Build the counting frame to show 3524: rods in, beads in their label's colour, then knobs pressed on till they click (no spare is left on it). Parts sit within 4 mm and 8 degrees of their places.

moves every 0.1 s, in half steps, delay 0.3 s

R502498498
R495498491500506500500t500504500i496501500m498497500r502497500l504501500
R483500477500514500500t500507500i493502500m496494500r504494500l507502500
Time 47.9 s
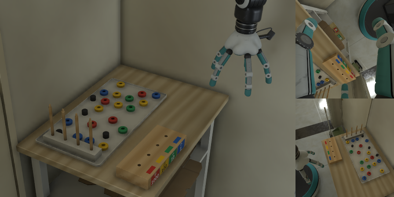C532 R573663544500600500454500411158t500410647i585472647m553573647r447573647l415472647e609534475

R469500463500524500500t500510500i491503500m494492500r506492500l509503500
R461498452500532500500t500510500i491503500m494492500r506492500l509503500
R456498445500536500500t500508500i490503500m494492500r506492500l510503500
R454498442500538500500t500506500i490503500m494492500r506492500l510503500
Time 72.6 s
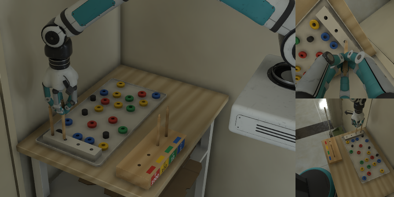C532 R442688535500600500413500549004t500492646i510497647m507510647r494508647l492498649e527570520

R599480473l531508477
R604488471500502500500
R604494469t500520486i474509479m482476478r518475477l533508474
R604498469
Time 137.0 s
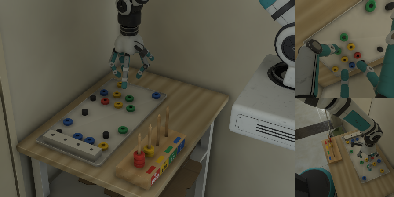C532 R489690594501600499408501539054t500465646i613463629m521528647r480528646l387464629e548559548

R480550590502494502500
R481554582502494502500
R485556573502494500500
R488552549502496500500
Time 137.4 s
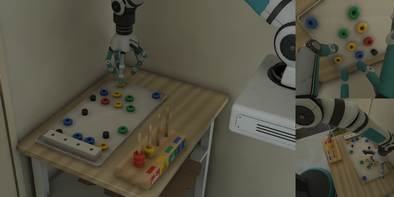C532 R483701618500600499406500534054t500465646i613463629m521528647r480528646l387464629e543581563

R494544525
R497522510502498502500
R500504502
hold
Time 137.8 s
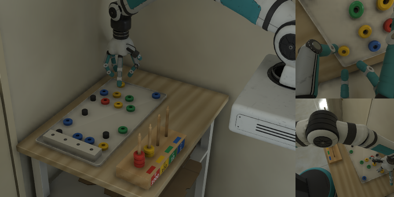C532 R480713631500600499405501531054t500465646i613463629m521528647r480528646l387464629e541599569

hold
hold
hold
hold
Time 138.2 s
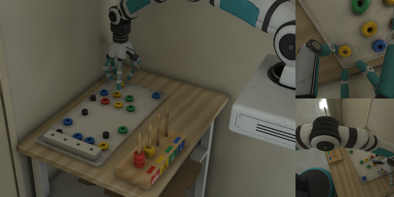C532 R479715632500600500405500530054t500465646i613463629m521528647r480528646l387464629e541600569

R501498496
hold
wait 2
R502522498t500503500m498497500r502498500
R502546498t500506500m496494500r504495500
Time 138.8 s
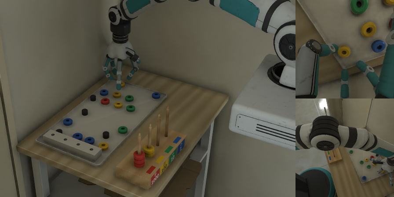C532 R479715632500600500405500530054t500465646i613463629m521528647r480528646l387464629e541600569

R502546498t500509500m494492500r505492500
R502526500t500510500m493491500r506491500
R502510498t500502499m498497499r501498499
R502502498t500507497i496501503m495493497r504494497l504501503
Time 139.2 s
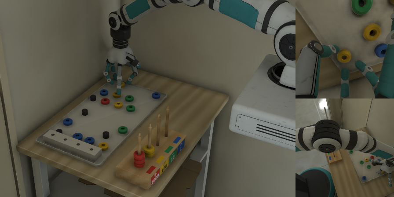C532 R479722631500600500405500530042t500471646i613463629m517524647r483524647l387464629e541606570

Rt500502500i501500500m498498500r501498500l500499500
Rr501498501l499499499
Rt500500499i501500499m499499499r501500500l499500499
R503496496t500507496i496501504m496494496r504495496l503501503
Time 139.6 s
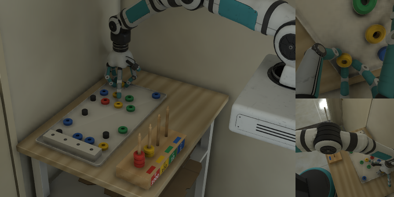C532 R479724631500600500405500530029t500477645i611464631m513518646r486518645l389464631e541607570

R506482485t500513492i494502505m493490493r507491493l505502504
R509464469500502500500i494502505l506502505
R515454444500504500500t500512494i494502505l506502505
R520454420500504500500i494502505m493491495l506502505
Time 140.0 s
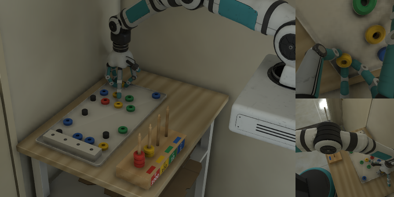C532 R480723630500600500405500530027t500478645i609465632m512517645r487517645l392465633e541604569

R524452407500506500500i494502504l506502504
R525454403i494502504l503501502
R527456403498504498500i494502504r507491495l502501501
R525458401498506498500i493502504l503501502
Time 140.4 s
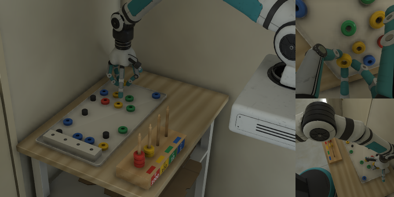C532 R483714618499600501405499532026t500479644i603467638m512516645r487517644l398467638e541589565

R525458401498506500500l504502503
R527458403498506500500
R527460403i496501502l502501501
R525462401498504500500l499500499
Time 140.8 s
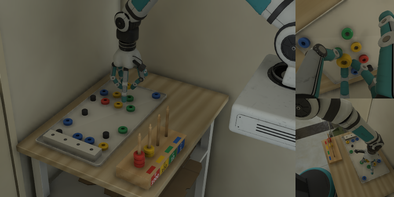C532 R488705596500600501407499536026t500479644i595469643m512517645r487517645l402468641e543570554

R525462401498506500500i497501501l499499499
R525460401500506500500i498501501l502500501
R527462401500504500500
R527462401498504500500
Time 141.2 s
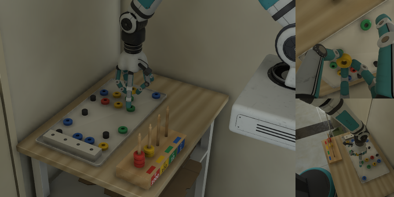C532 R493697575500600500408499540026t500479644i591470645m512516645r487517645l404469642e547556542

R527464403498506500500
R525464401498506500500
R525466401498504500500
R527466401498504500500
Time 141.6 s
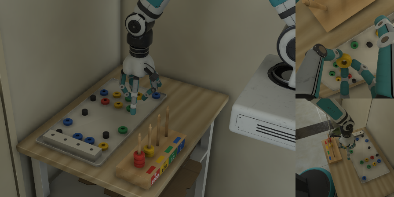C532 R499688550499600501410499544026t500479644i589471645m512516645r487517645l406469643e555543527

R527468403498506500500
R526472407
R522480422498504500500
R517490442
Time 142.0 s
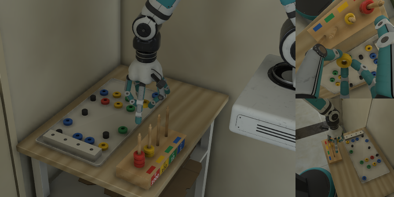C532 R504682531499600501412499547026t500479644i589471645m512516645r487517645l406469643e562537518

R509496469
R503498490
hold
hold
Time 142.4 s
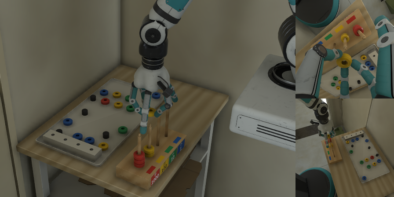C532 R508678515499600500413499549026t500479644i589471645m512516645r487517645l406469643e568534510

hold
hold
R501500504
hold
R504498503
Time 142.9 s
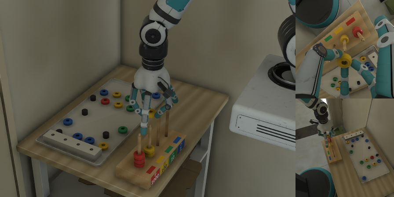C532 R508678515500600500413500549026t500479644i589471645m512516645r487517645l406469643e568534510

hold
hold
R502508498
R503520494
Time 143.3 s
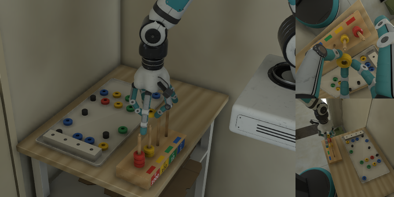C532 R508678515500600500413500549026t500479644i589471645m512516645r487517645l406469643e568534510

R503526494
R503526494
R504524499
R502526500
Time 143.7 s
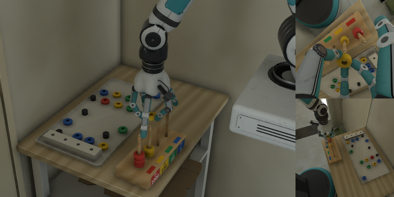C532 R508682514500600500413500549026t500479644i589471645m512516645r487517645l406469643e565535510

R502532502
R502540502
R502558502
R501574504
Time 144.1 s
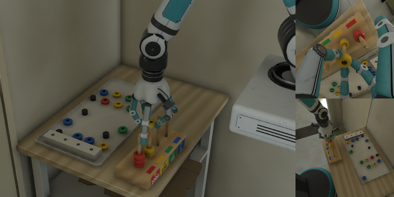C532 R508689514500600500413500549026t500479644i589471645m512516645r487517645l406469643e559538510

R501568504
R502550502
R502524502
R504506501
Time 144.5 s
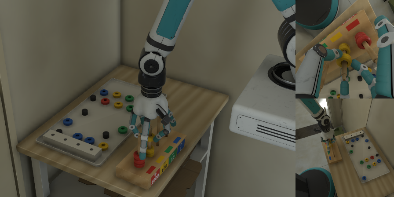C532 R508703515500600500413500549026t500479644i589471645m512516645r487517645l406469643e547546512

hold
hold
R502500502t500509496m494493496r506494497
Rt500503499m498497499r502498499
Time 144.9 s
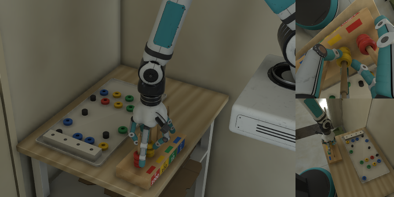C532 R508706515500600500413500549026t500479644i589471645m512516645r487517645l406469643e544548512

Rt500499500m501500500r500500499
R502494500r500500499
R504474501t500500499m500501499r499501499
R504446501500502500500t500500499m500501499r499501500
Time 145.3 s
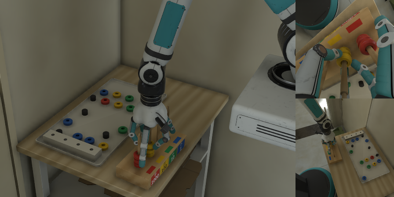C532 R507707515500600500413500549028t500478645i589471645m513517646r486518645l406469643e544549512

R501418504500508500500t500497500m501503500r498503501
R498404514500512500500t500491501i508497496m506508501r496506501l494498496
R492410537500518498500t500490501i513496492m507509501r495508501l489497493
R483428560500522498500t500493501i513496492r496506501l486496490
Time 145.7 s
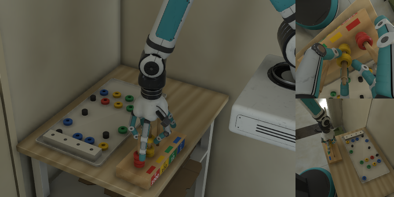C532 R508699515499600500414500550031t500477644i589471645m513518645r485519645l406469643e549545512

R475454583500524500500t500496501i513496491r497504501
R471478599500526500500i511496491l493498494
R467500606500526500500i508497493l494498495
R467512606500524500500m500501500
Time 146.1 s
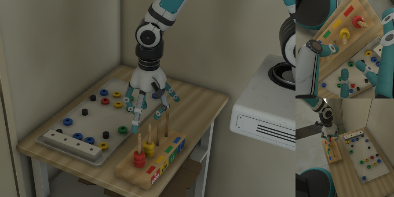C532 R505681524500600500422500562050t500467646i602467638m520527646r481526646l395466636e563536513

R470522605502524500500
R470528603502526500500i502500499
R470532601502526500500i501500499
R471534599502526500500
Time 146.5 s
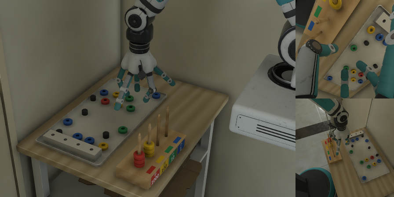C532 R497682547500600499435501576053t500465646i611464630m520528646r480528646l388464630e559540523

R473538597502526500500i500500499
R473542597502526502500i503499497
R471544597502524502500
R471546595500524500500
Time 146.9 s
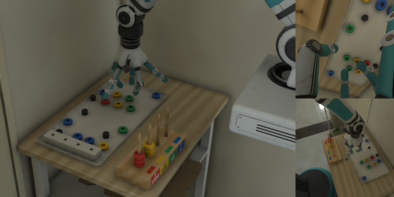C532 R490691572501600500453501588053t500465646i610465632m520528646r480528646l388464630e549552538

R474550593500526500500
R474552591502526502500
R474552587502524502500
R475550581502522500500
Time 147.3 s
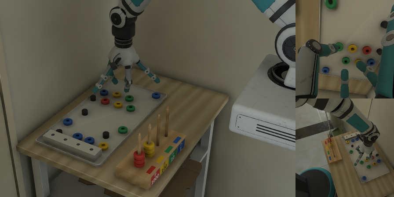C532 R484700590501600499468501595053t500465646i611464631m520528646r480528646l388464630e544563547

R482544562502518500500
R488534541502514502500
R495516519
hold
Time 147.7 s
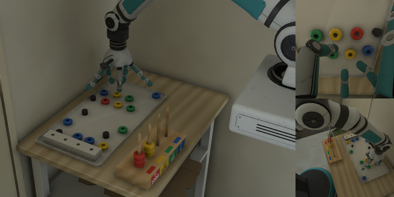C532 R478711608501600499486501599053t500465646i611464631m520528646r480528646l388464630e539581558

hold
hold
hold
hold
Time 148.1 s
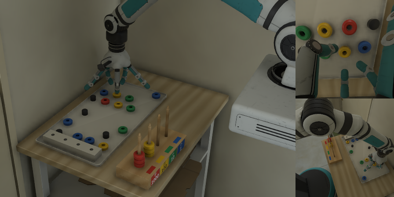C532 R477715612500600500490500600053t500465646i611464631m520528646r480528646l388464630e538588561

hold
R500498498
hold
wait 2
R502524500t500503500i502499498m499498500r502498500
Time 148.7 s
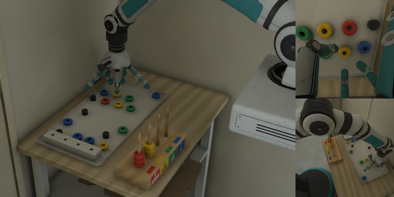C532 R477715612500600500490500599053t500465646i611464631m520528646r480528646l388464630e538588561

R504546501t500506500m497495500r504495500
R504546499t500509500m495492500r506492500
R502526500t500510500m493491500r506491500
R502510498t500502499i500500499m499498499r501498499
R502502498t500508497i498501502m496494497r504494497l502500502
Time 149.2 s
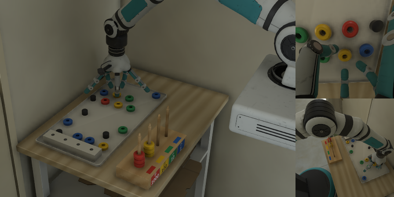C532 R477720612500600500490500599048t500468646i612464630m519527646r481526646l388464630e537592562

Rt500502500i501500499m499498500r501498500l499500499
Rt500502501r502498501l499500499
Rt500500499i502499498m499500500r501500500l499500499
R502496498t500507496i499500500m496495497r504495497l502500501
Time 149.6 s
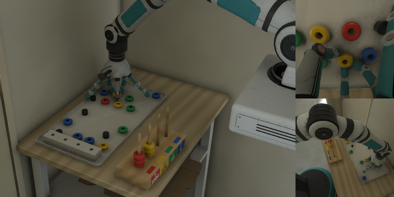C532 R477724612500600500490500599029t500478645i610464632m514519645r486518645l388464630e537594562

R506482489500496500500t500513493i496501503m493491494r507491494l505501504
R510464473500490500500i494502505m493491494r507491494l506502505
R518454448500484500500t500512494i495502504m492490494r507490494l505502504
R523450427500480500500i497501502l503501502
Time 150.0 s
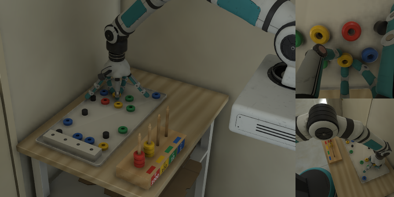C532 R477723612500600500490500599028t500479645i609465633m514518646r487518646l391465633e537592562

R529450415500476500500l502501501
R530450411500474500500
R530452410500474498500i502499499
R530454410498474498500
